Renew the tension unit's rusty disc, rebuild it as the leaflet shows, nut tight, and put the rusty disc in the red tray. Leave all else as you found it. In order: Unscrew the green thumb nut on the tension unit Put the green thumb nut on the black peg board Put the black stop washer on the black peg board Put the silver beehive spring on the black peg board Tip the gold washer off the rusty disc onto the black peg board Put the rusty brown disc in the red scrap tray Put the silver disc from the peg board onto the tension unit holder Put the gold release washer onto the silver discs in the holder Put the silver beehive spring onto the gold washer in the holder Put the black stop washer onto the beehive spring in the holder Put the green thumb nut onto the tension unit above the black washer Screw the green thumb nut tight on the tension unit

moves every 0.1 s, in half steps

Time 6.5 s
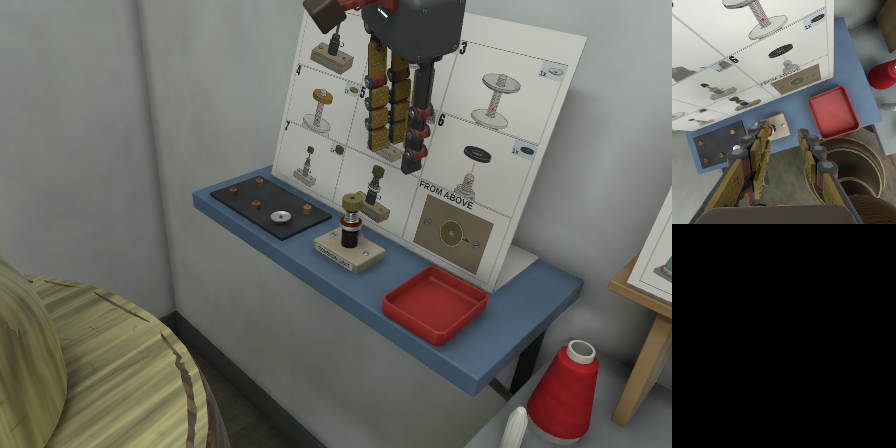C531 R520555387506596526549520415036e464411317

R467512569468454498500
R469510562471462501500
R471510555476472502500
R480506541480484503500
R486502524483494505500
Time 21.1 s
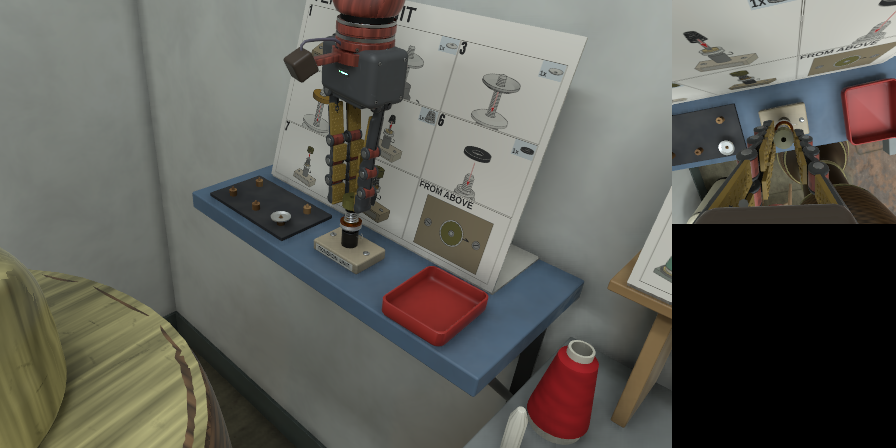C531 R511578401500600501566501425023e476425346

R499498496498396499500
R501498496498394499500
R501498496499394498500
R501498496499396498500
R501498496499396498500
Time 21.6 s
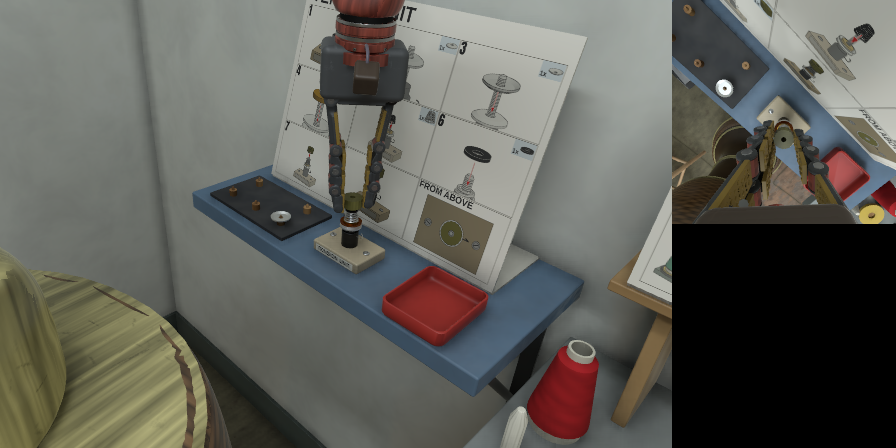C531 R511578401500600500599500513023e476426346

R501498496499394498500
R501498498499394498500
R501498498499394498500
R501498498499396498500
R501498496499396498500
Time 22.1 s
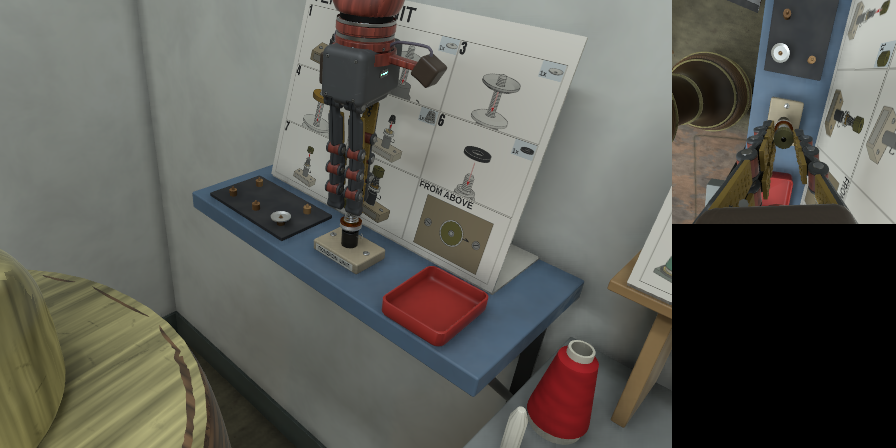C531 R511578401499600500545500589023e476426346

R501498496499394498500
R501498498499394498500
R501498498499396498500
R501498498499396498500
R501498498499402498515e503500510
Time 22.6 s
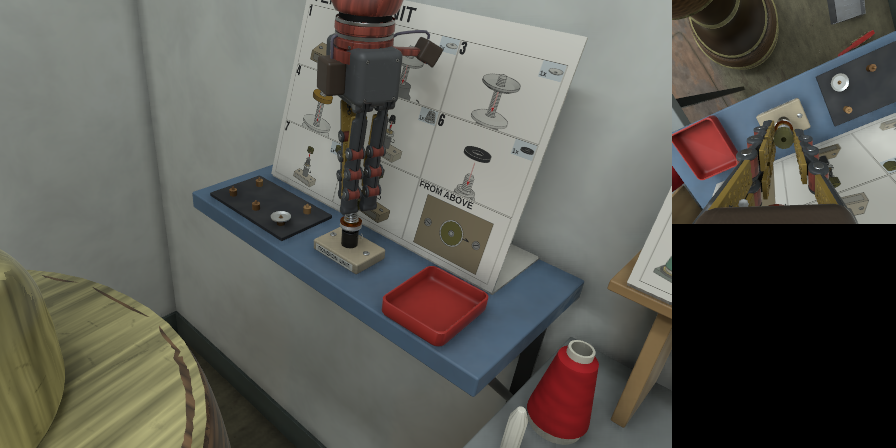C531 R511578401500600500452500588023e476426346

R501498498499438498509
hold
R501498498502496499500
hold
R499496496
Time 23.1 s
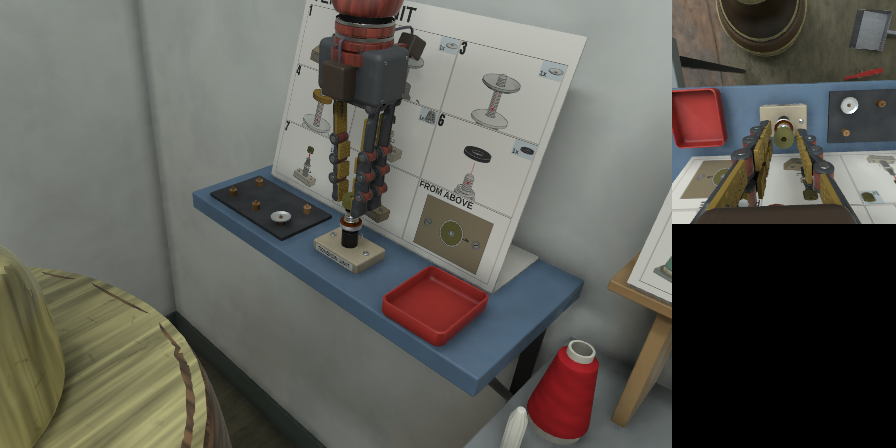C531 R511578401500600500429500570032e476426347

R499496496500508500500
R499496498500544500500
R501498498500584500500
R501498498500602500500
R499498498500604500500
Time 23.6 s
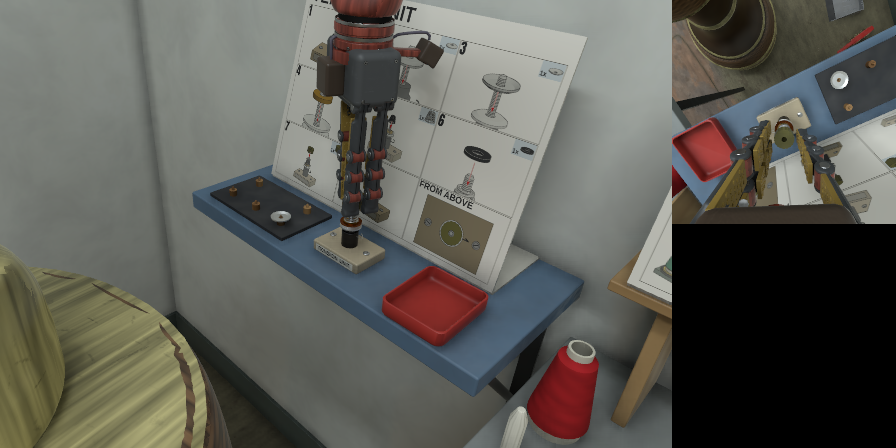C531 R511578401500600500473500596032e476426347

R499496498501604502500
R501496498501606502500
R501496498500606500500
R501498496500604500500
R499498498500604500500
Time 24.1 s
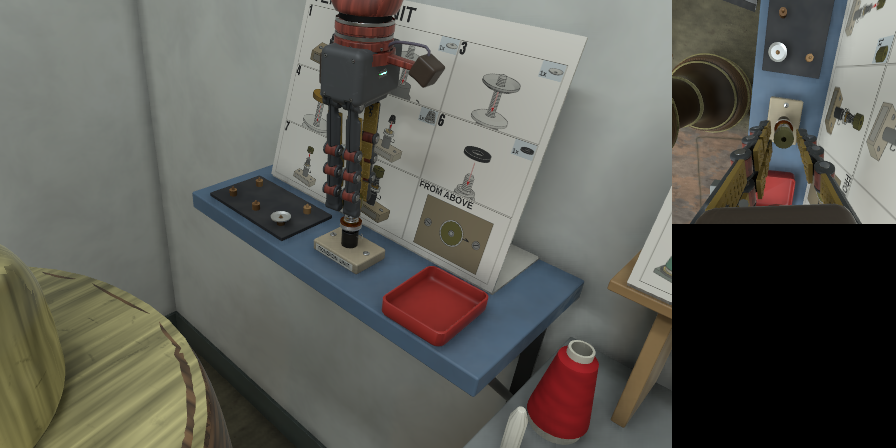C531 R511578401500600499564500577032e476426347

R501496498501606502500
R501496498502606501500
R501496496502604499500
R499496496500604500500
R499496498501604502500
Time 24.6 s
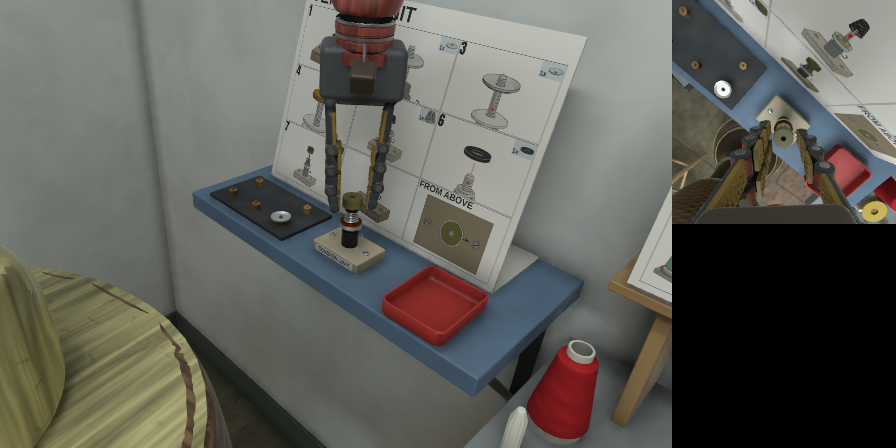C531 R511578400500600500599500490032e476426346

R501498498501604502500
R501498498501606502500
R499498496500606500500
R499496496500604500500
R499496496501604502500
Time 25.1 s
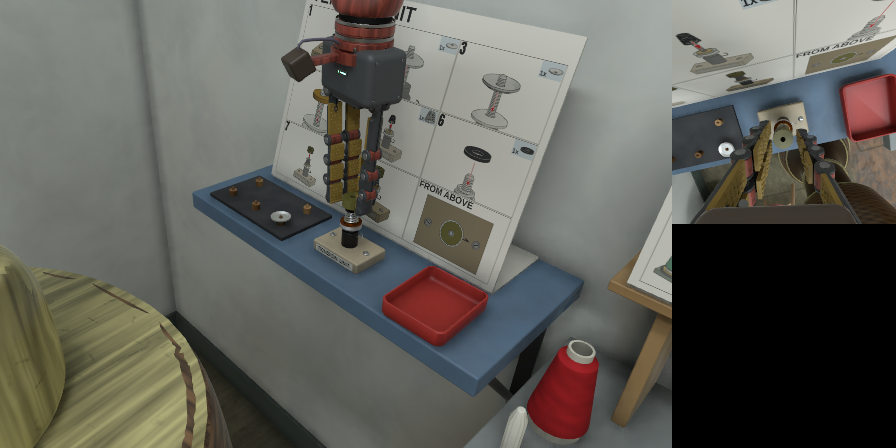C531 R511578400500600500548500412032e476426346

R499496498502604501500
R499498498500604500500
R499498498500606500500
R499496498501606502500
R499496498502604501500
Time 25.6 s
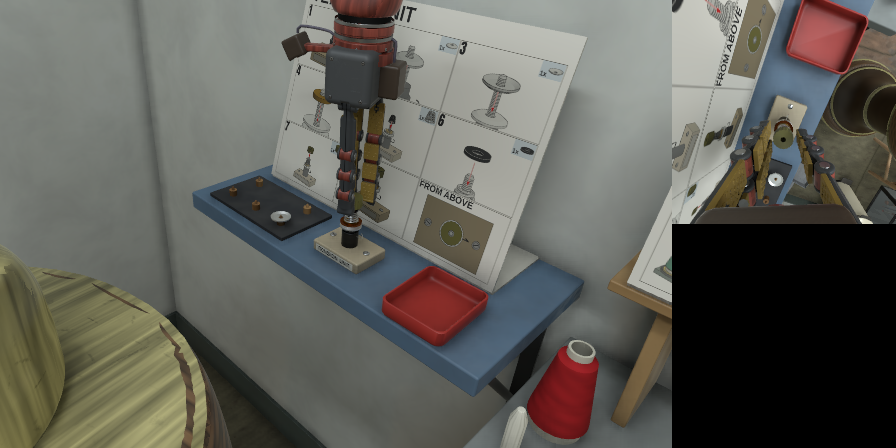C531 R510578401500600500454500411032e476426346

R501496498500604500500
R499498498500604500500
R499498498500606500500
R499498498502606501500
R499496498502604501500
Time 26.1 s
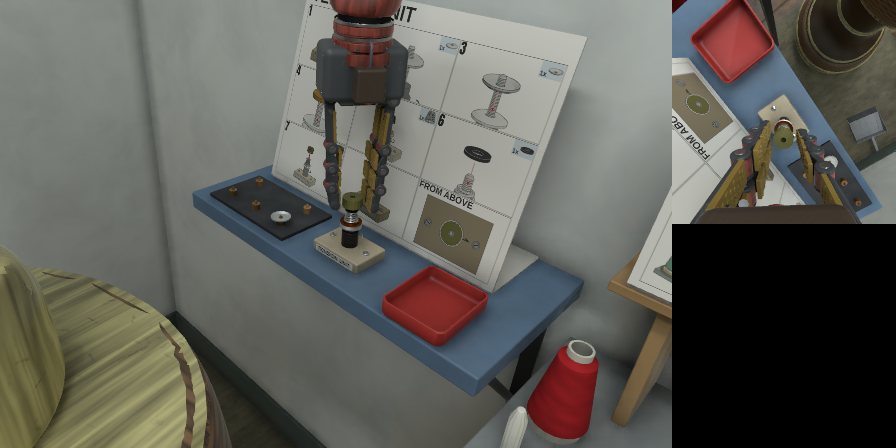C531 R510578401500600500401500489032e476426346

R501496498500598500500
R501496498500562500500
R499498498500522500500
hold
R499496498500500500486
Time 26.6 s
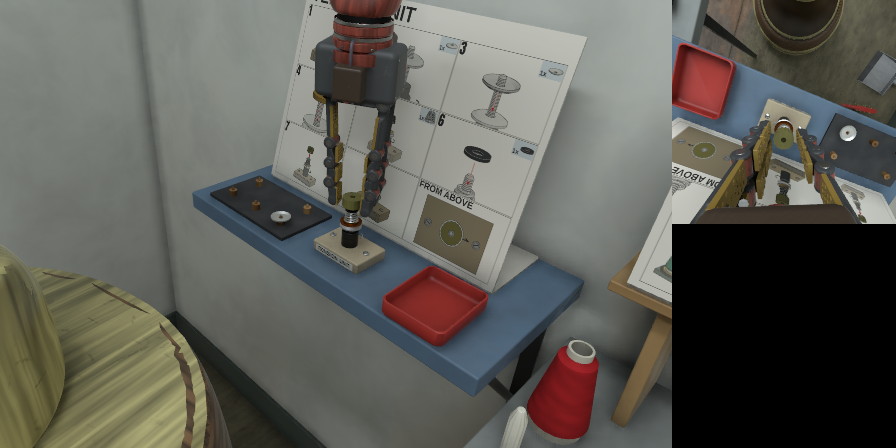C531 R510578401500600500406500535032e475426346

hold
hold
hold
hold
hold
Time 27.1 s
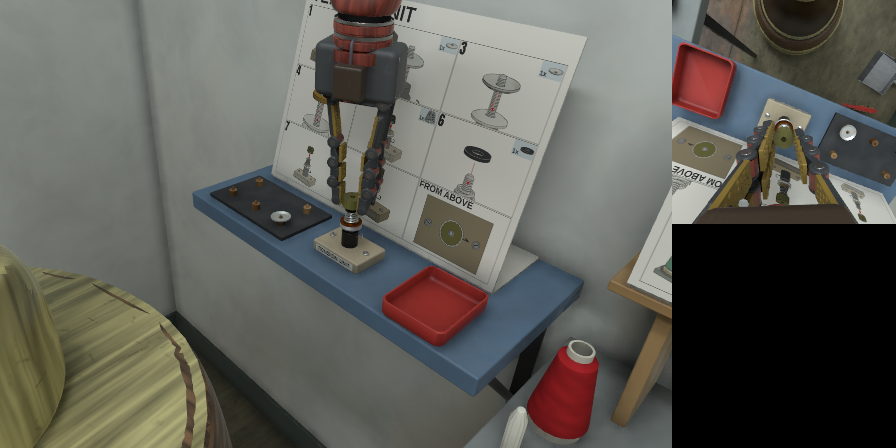C531 R511578401500600500406500535023e475426346

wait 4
R499498496
hold
hold
R499498496500456500500
R499498496500412500500
R499498496500396500500
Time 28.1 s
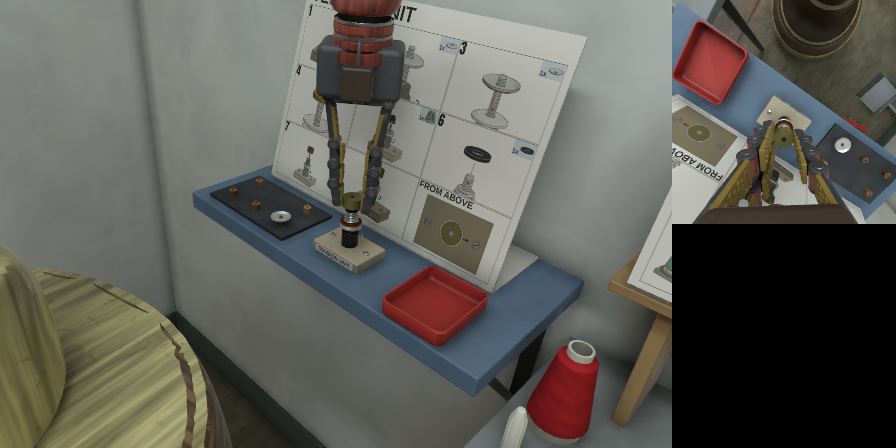C531 R511578401500600500400500504023e475426346

R499498496500396500500
R499498496499394498500
R499498496499394498500
R499498496499394498500
R499498496500394500500
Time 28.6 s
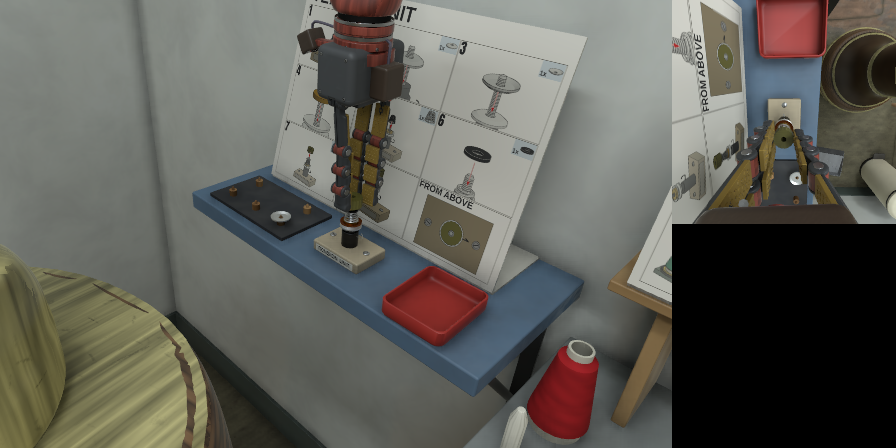C531 R511578401500600500440500420023e475426346

R499498496500394500500
R499498496500394500500
R499498496499396498500
R499498496499396498500
R499498498500394500500
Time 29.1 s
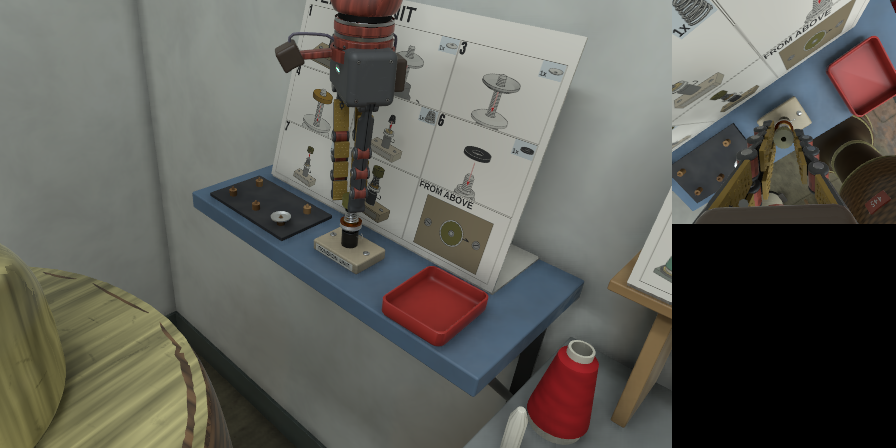C531 R511578401500600500533500405023e475426345

R499498498498394501500
R499498498499396498500
R499498498499396498500
R499498498499394498500
R499498498498394499500
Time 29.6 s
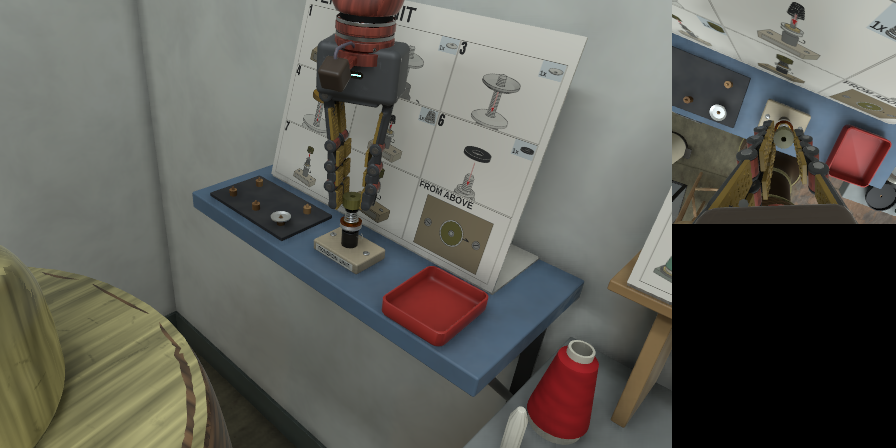C531 R511578401500600500597501474023e475426345

R499498498499396498500
R499498498499396498500
R499498498499394498500
R499498498499394498500
R499498498499396498500
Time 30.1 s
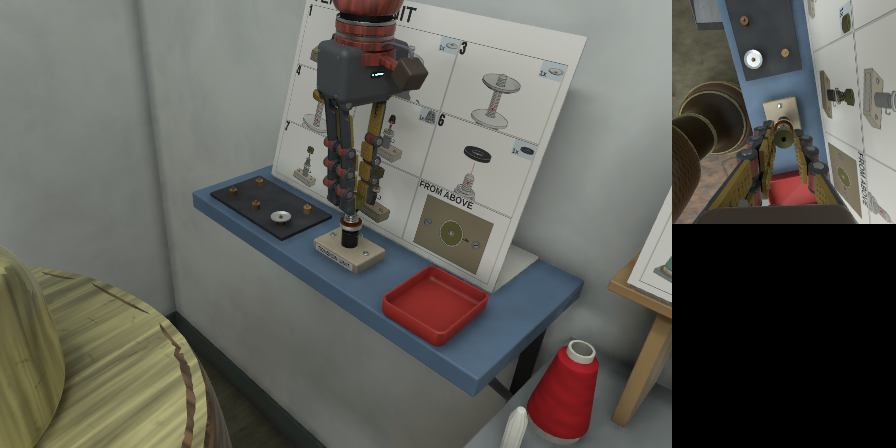C531 R511578401500600499575501566023e475426346

R498498499500396500500
R498498499500394500500
R498498499500394500500
R498498499500396500500
R497498497499396498500
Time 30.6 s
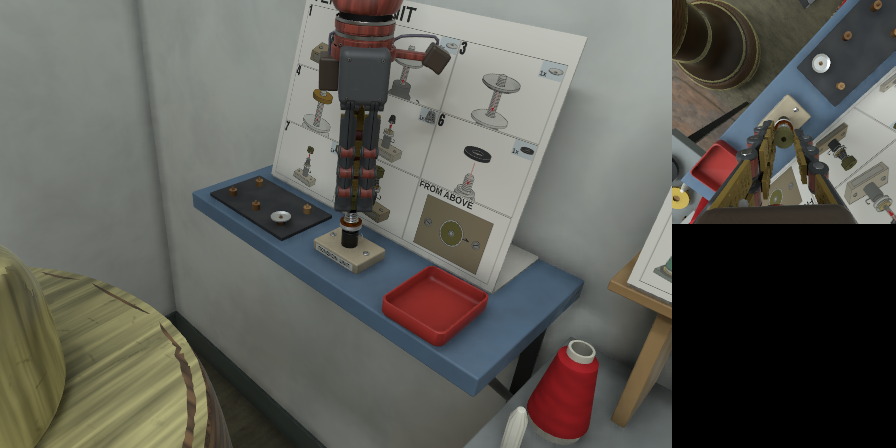C531 R511578401500600499488501599023e475426346

R497498497499396498500
R497498497500402500515
R499498496500438500509
R499498496500478500500
hold
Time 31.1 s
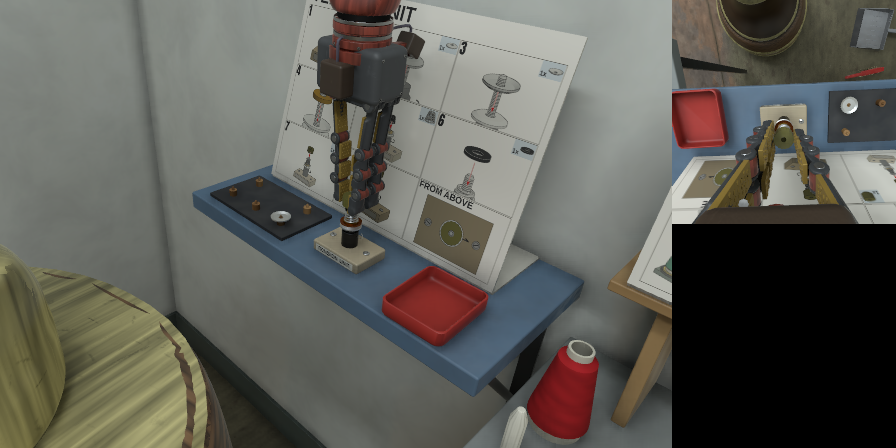C531 R510578401501600500429501571026e475426345

hold
hold
R500496500500506500500
R499496498500542500500
R501496498501582502500
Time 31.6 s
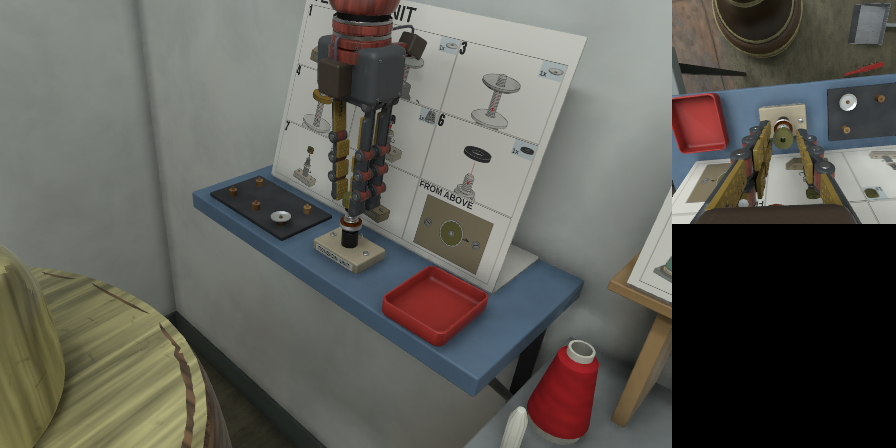C531 R510578401501600499439501579032e475426346

R501498498502602501500
R501498498502606499500
R499498498500606500500
R499496498501604502500
R501496498501604502500
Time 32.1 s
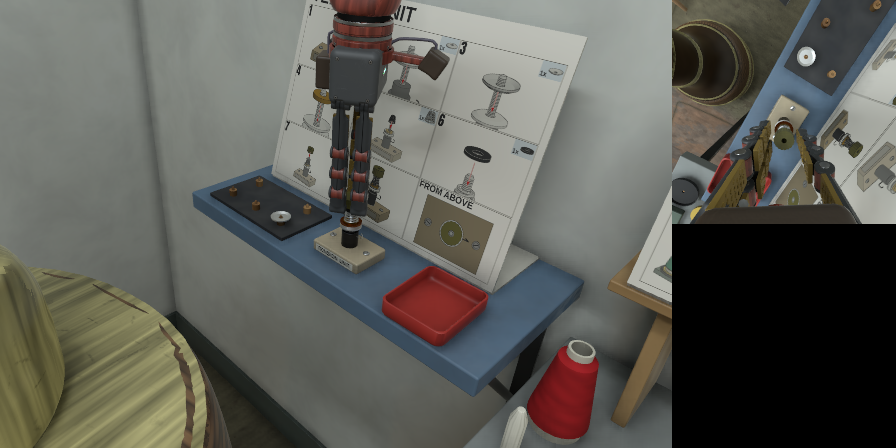C531 R510578401500600500521500598032e475426346

R501496498500604500500
R501496498500606500500
R501498498500606500500
R501498498501604502500
R499498498501604502500
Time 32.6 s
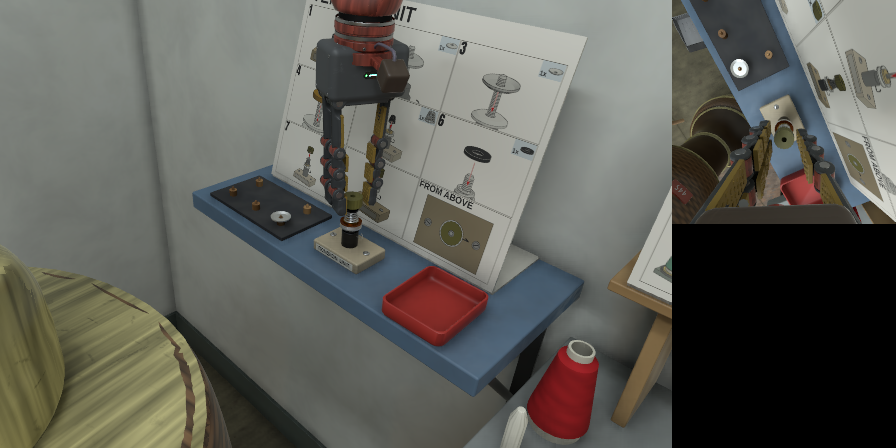C531 R511578401500600499596500529032e475427346

R501496496502606499500
R501496496500604500500
R499496496501604502500
R499496498501606502500
R501498498500606500500
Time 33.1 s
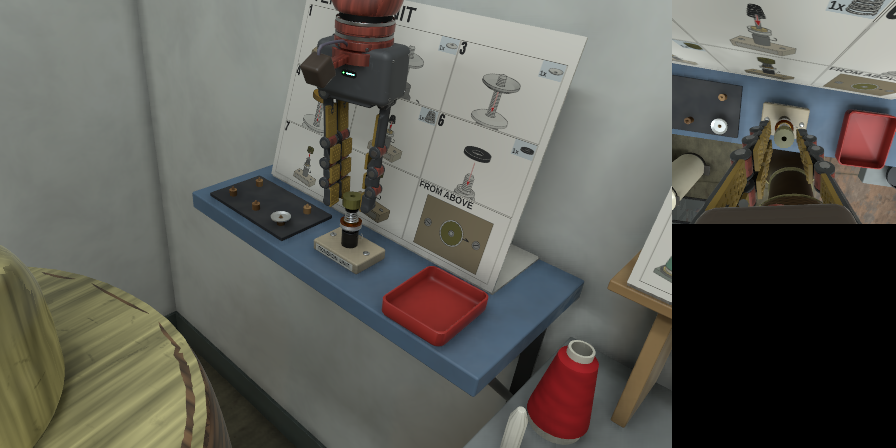C531 R510578401499600500577500437032e475426345

R501496498500604500500
R499496498502604499500
R499496496502604501500
R499498496501604502500
R499498498501606502500
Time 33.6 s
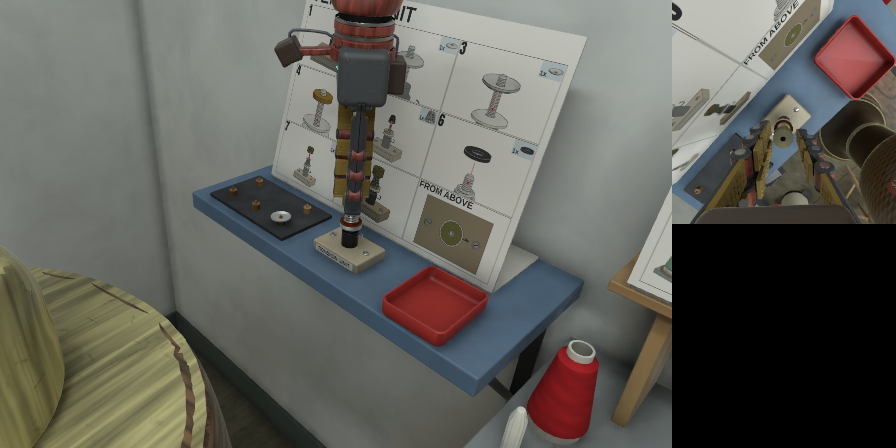C531 R510578400500600500491500400032e475426345

R499498498500606500500
R499496498500604500500
R499496498501604502500
R499496498502604501500
R499498498500606500500
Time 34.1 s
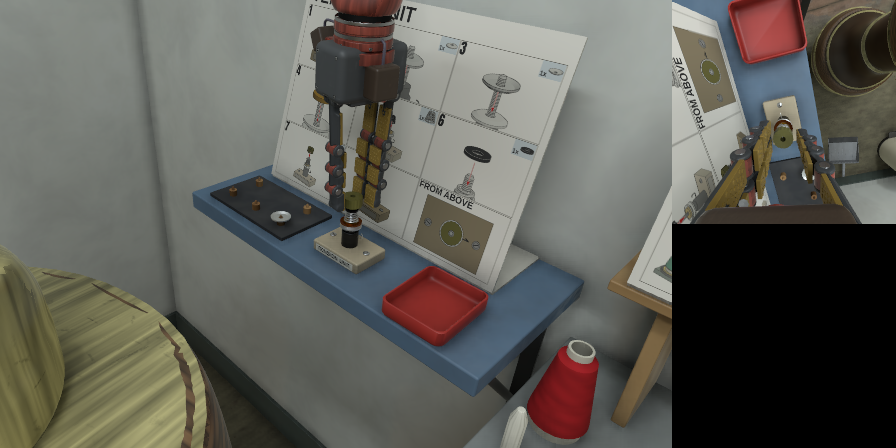C531 R510578401500600500418500443032e475426345

R499498498500606500500
R499496498500604500500
R499496498502596499500
R501496498502562499500
hold
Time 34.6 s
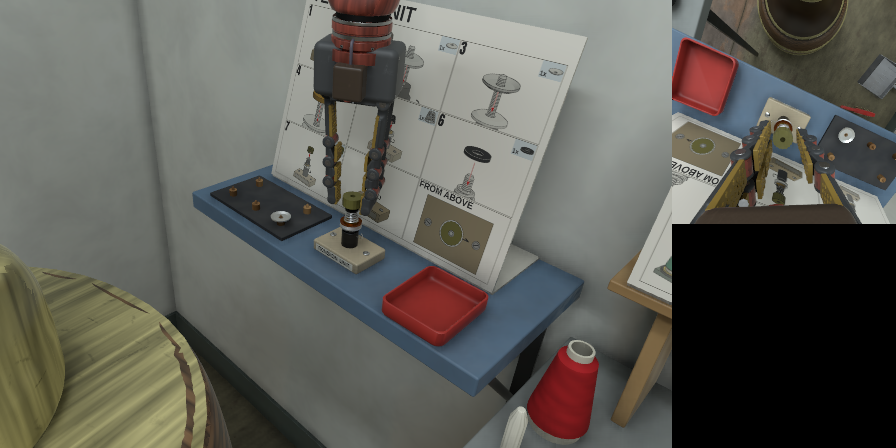C531 R510578401501600500406501533032e475426345

hold
R499498498500500500486
hold
hold
hold
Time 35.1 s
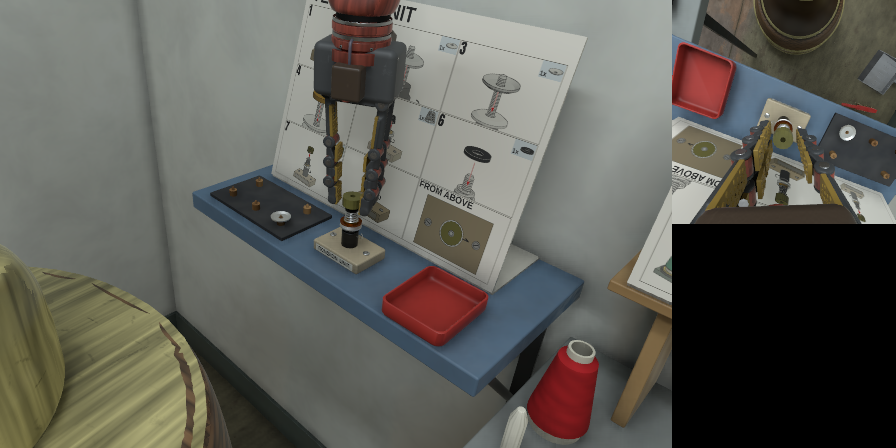C531 R510578401501600500406501535029e475426345

hold
hold
hold
hold
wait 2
R499496496500456500500
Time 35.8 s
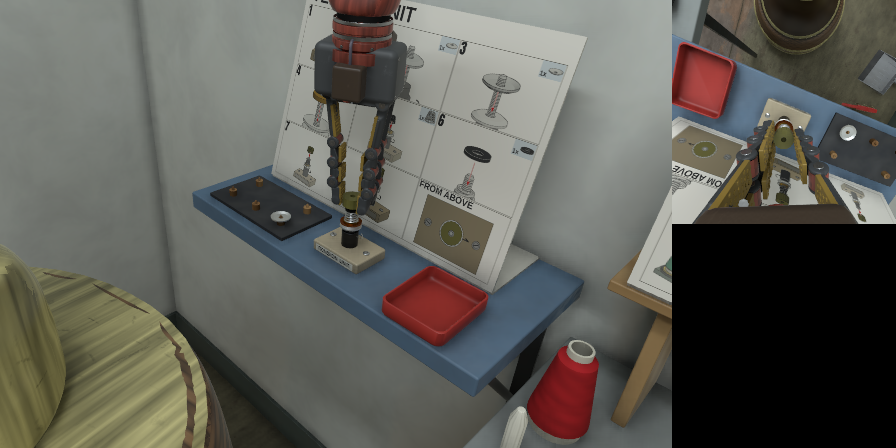C531 R511578401501600500406501535023e475426345

R499496496500412500500
R499496496500396500500
R499496496500396500500
R499496496499396498500
R499496496499396498500
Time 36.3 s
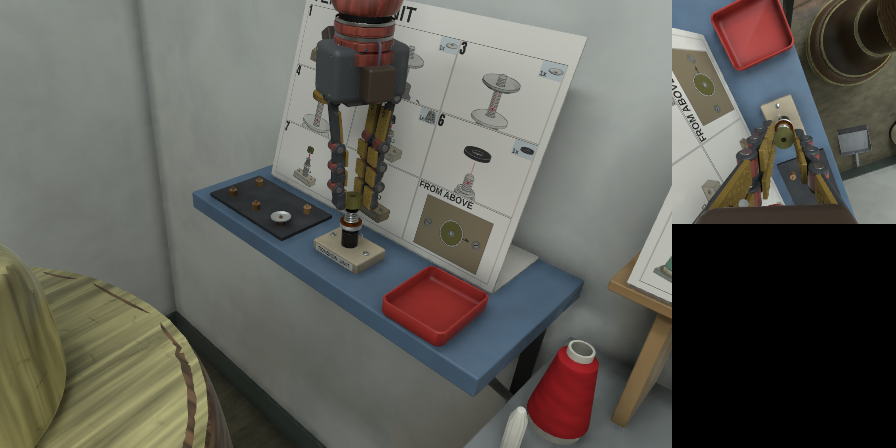C531 R511578401500600500414500449023e475426345

R499496496499394498500
R499496496500394500500
R499496496500396500500
R499496496499396498500
R499496496499394498500
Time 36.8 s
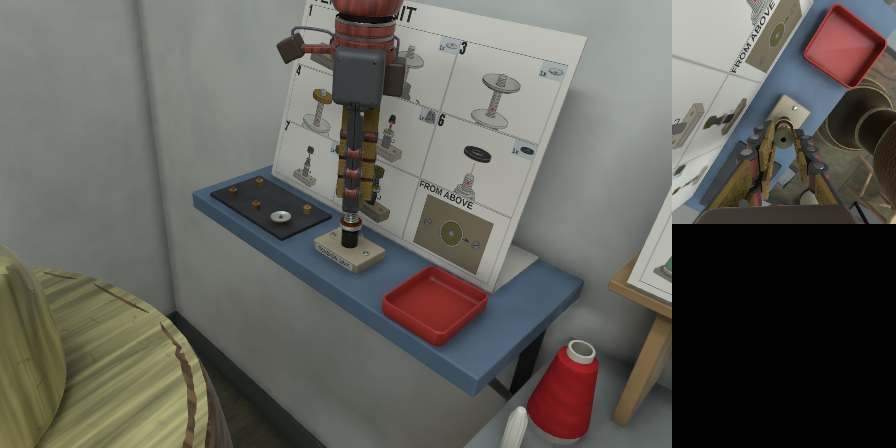C531 R511578401500600500494500400023e475426345

R499496496500394500500
R499496498498396501500
R499496498498396499500
R499496498500394500500
R499496498500394500500
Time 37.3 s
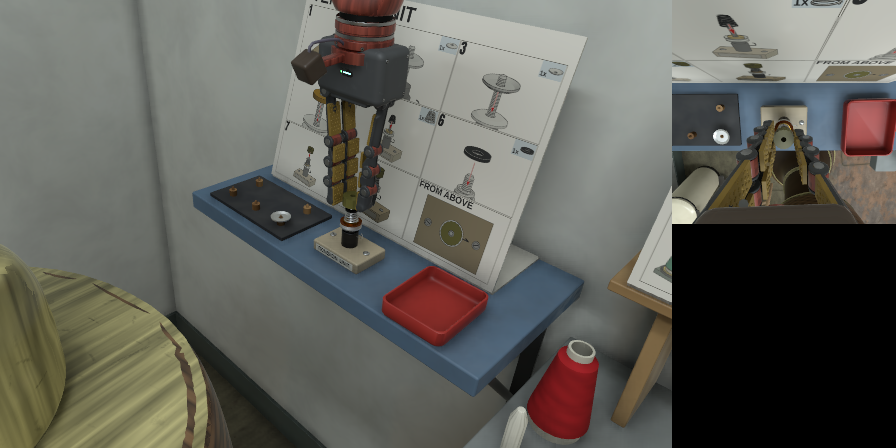C531 R511578401500600500580500439023e475427345

R499496498499396498500
R499496498499396498500
R499496498499394498500
R499496498500394500500
R499496498499396498500
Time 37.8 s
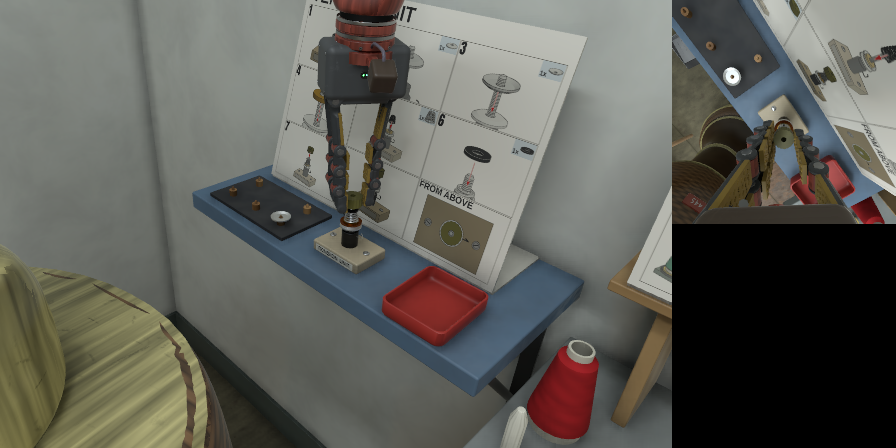C531 R511578401499600500595501532023e475427345

R499496498499396498500
R499496498499394498500
R499496498500394500500
R499496498500396500500
R498496499500396500500
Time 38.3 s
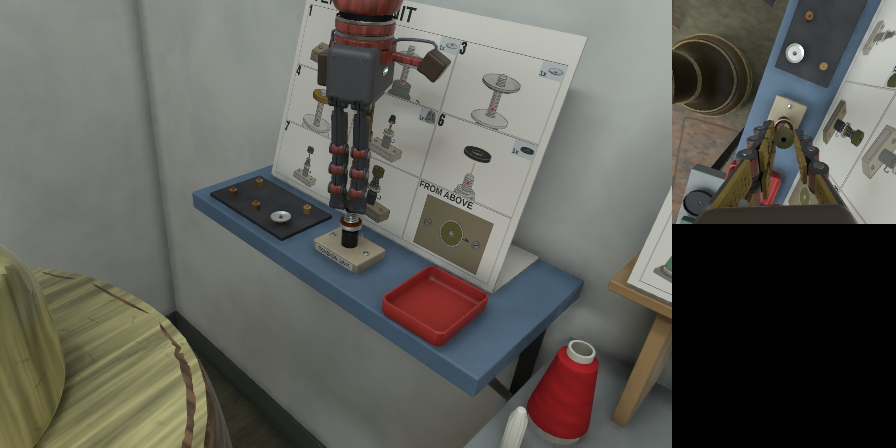C531 R511578401500600499527501596023e475427345

R498496499499396498500
R497496497499396498500
R499496496500394500500
R499496496500402500514
R499496496500438500509
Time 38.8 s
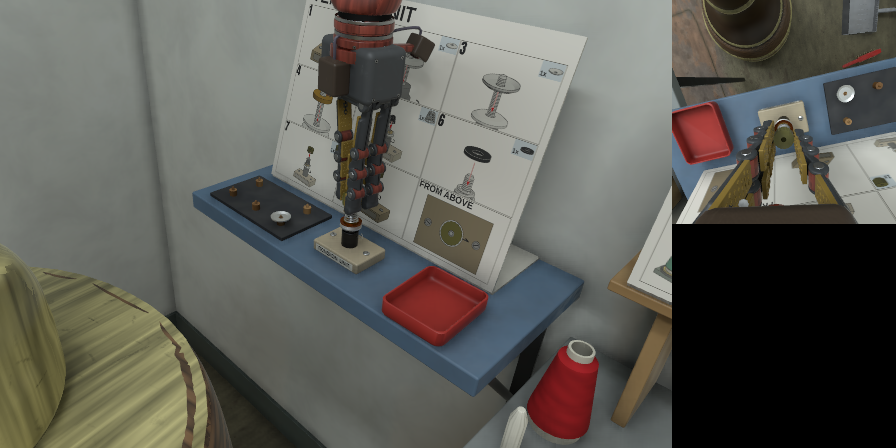C531 R511577401500600500437500578023e475427345

hold
hold
R499496498500500500500
hold
R500498500500508500500
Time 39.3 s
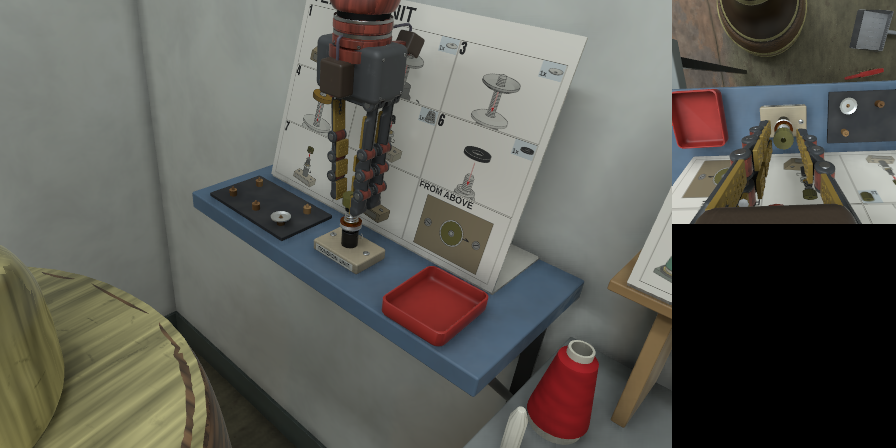C531 R510577401500600500429500571032e475427345

R499498498500544500500
R501498498500582500500
R501496498502602501500
R501496498502606501500
R501496496500604500500
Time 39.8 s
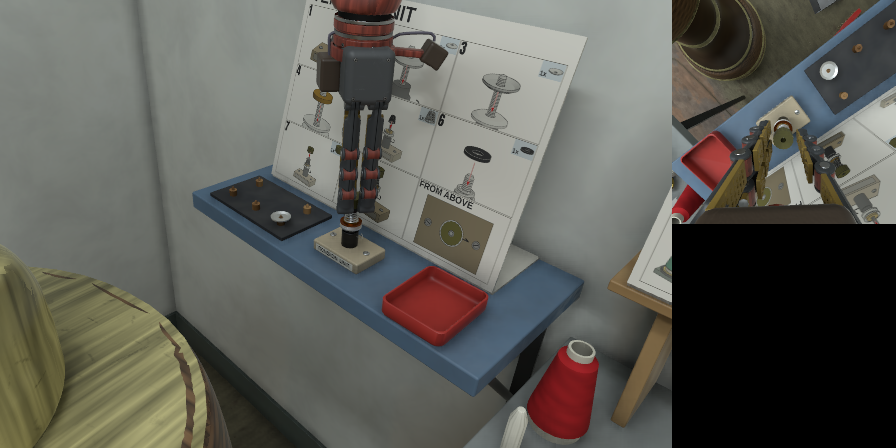C531 R510577401500600500492500600032e475427345

R501498498500604500500
R499498498501604502500
R499498498501606502500
R501496498500606500500
R501496498500604500500
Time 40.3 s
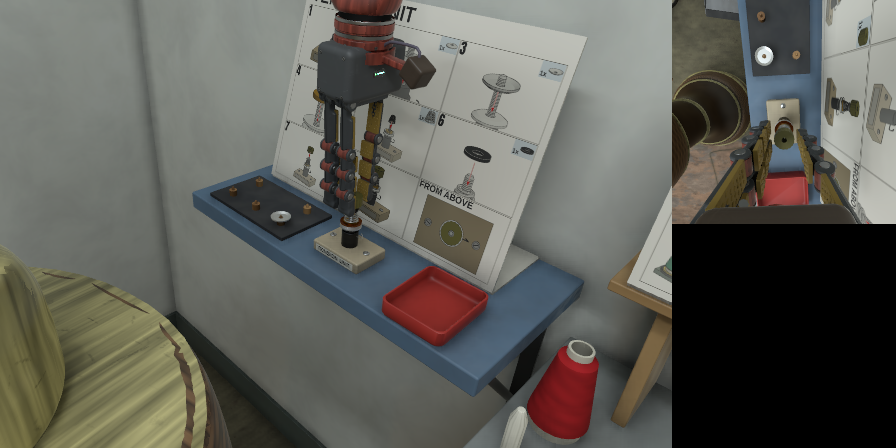C531 R511577401500600500578500563032e475427345

R501496496501604502500
R501498496501604502500
R501498498500606500500
R499498498500606500500
R499496498501604502500
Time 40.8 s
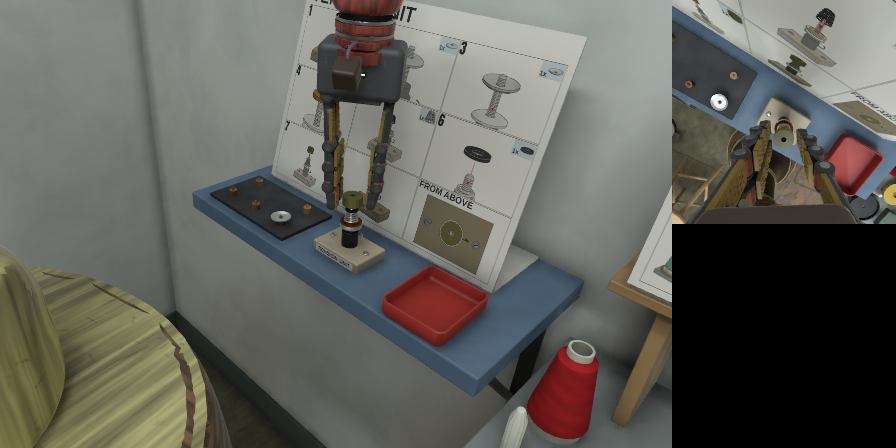C531 R511578401500600500596500471032e475427345

R499496496501604502500
R501496496500604500500
R499498496500604500500
R499498498502606499500
R499496498502606499500
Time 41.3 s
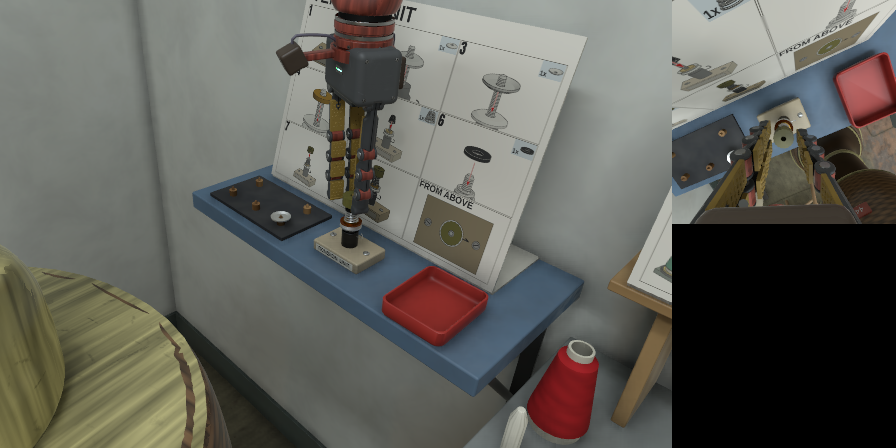C531 R510578401500600500539500408032e475427345

R499496496501604502500
R499496496501604502500
R501498498501606502500
R499498498500606500500
R499498498500604500500
